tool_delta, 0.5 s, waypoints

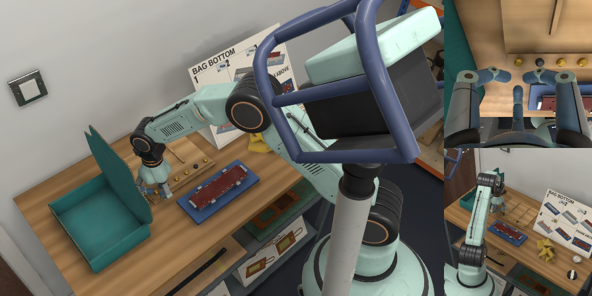R -189 1047 746, 1 100 -1, 98 0 19, 21, tips 0 -21 132, 15 8 132, -15 9 132. Base. Camera 1095, 0 75 66, 100 0 0

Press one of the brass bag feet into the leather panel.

R518491524500500500501t500502501i501501501m499501501 B500500500
